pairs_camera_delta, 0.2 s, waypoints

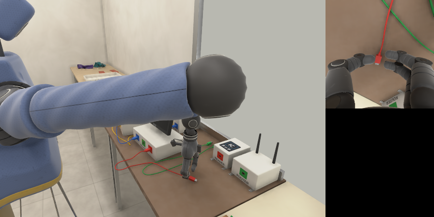R 118 291 958, 1 93 37, 38 -35 86, 22, tips 0 -23 158, 15 22 160, -15 21 160. Base. Camera 658, 0 -93 -37

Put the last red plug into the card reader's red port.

position x=+1 y=+5 z=+0 grip=-1 thumb thumb_x=+0 thumb_y=+0 thumb_z=+0 index index_x=+0 index_y=+1 index_z=+0 middle middle_x=+0 middle_y=+1 middle_z=+0 | base forward=+0 left=+0 turn_left=+0.0
